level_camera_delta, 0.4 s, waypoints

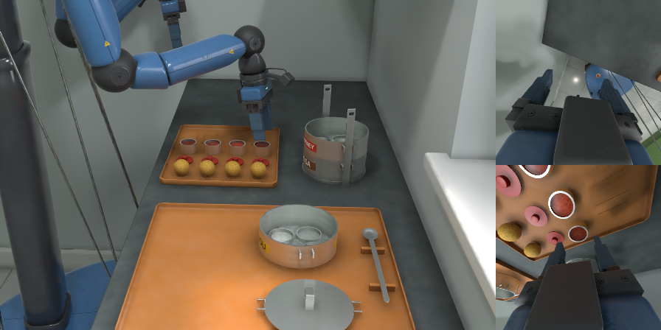R 41 605 1380, 17 98 -6, 31 0 95, 56. L -214 492 1819, 13 99 11, 14 9 -99, 94. Base. Camera 1494, 0 45 89, 100 0 0

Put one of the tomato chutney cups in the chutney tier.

R499540502500499500500 L501500500 B500500500
